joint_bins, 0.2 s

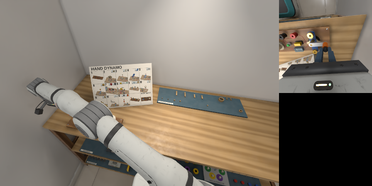R joints -70 67 36 -12 76 -107, 355 702 125, 20 -3 -98, -1 100 -4, 16. Torso joints 556. Base. Camera 3 169 730, 69 16 -71, 23 -97 0

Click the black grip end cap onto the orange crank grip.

128 128 128 128 128 128 0 128 128 128 128
